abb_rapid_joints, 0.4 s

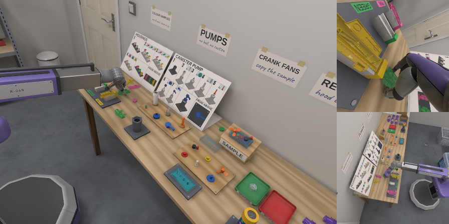R joints 23 83 165 40 -63 -107, 749 -180 15, 36 -19 -91, 45 89 0, 27, tips 14 14 122, 15 75 123, 6 36 86, -8 31 77, -18 32 70. Torso joints 589. Base. Camera -54 -938 745, 69 35 -63, 52 -85 10
MoveAbsJ [22.9,82.6,164.6,40.3,-63.0,-107.0], vmax, fine, tool0;
g_MoveTo 26.9;
Set_thumb [14.4,13.8,122.0];
Set_index [15.0,75.4,122.8];
Set_middle [6.2,36.0,85.9];
Set_ring [-8.2,31.2,77.4];
Set_little [-18.1,32.0,69.8];
Set_torso [588.6];
Set_base [0.0,0.0,0.0];

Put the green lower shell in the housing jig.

MoveAbsJ [22.9,82.6,164.9,40.4,-63.0,-107.0], vmax, fine, tool0;
g_MoveTo 9.9;
Set_thumb [15.4,20.8,121.0];
Set_index [16.0,67.4,122.8];
Set_middle [6.3,32.7,78.4];
Set_ring [-8.0,29.3,70.3];
Set_little [-16.1,30.0,62.4];
Set_base [0.0,-0.1,0.0];
